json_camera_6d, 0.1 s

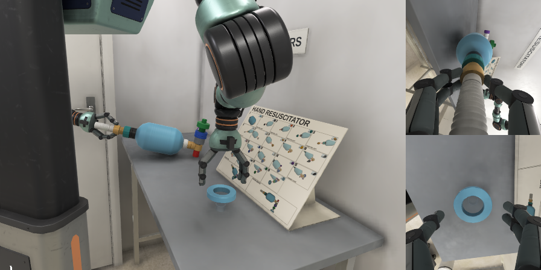R 56 123 714, -4 97 26, 96 -3 28, 102, tips 0 -60 146, 12 59 147, -12 59 146. L -386 -27 1097, 97 26 1, 26 -96 -14, 31, tips 0 24 144, 12 -25 146, -12 -24 145. Base. Camera 396, 4 -97 -25
{"right": {"position": [0.056, 0.123, 0.714], "rotation": [-0.277, -0.260, 0.925, 0.960, -0.031, 0.279], "gripper": 0.102, "thumb": [0.000, -0.060, 0.146], "index": [0.012, 0.059, 0.147], "middle": [-0.012, 0.059, 0.146]}, "left": {"position": [-0.386, -0.027, 1.097], "rotation": [0.025, -0.141, 0.990, 0.258, -0.956, -0.143], "gripper": 0.031, "thumb": [0.000, 0.024, 0.144], "index": [0.012, -0.025, 0.146], "middle": [-0.012, -0.024, 0.145]}, "base": [0.000, 0.000, 0.000]}

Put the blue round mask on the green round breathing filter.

{"right": {"position": [0.054, 0.145, 0.718], "rotation": [-0.278, -0.253, 0.927, 0.960, -0.026, 0.280], "gripper": 0.102, "thumb": [0.000, -0.060, 0.146], "index": [0.012, 0.059, 0.146], "middle": [-0.012, 0.059, 0.146]}, "left": {"position": [-0.386, -0.028, 1.097], "rotation": [0.025, -0.142, 0.990, 0.256, -0.956, -0.144], "gripper": 0.017, "thumb": [0.000, -0.014, 0.123], "index": [0.012, 0.008, 0.131], "middle": [-0.012, 0.007, 0.132]}, "base": [0.000, 0.000, 0.000]}
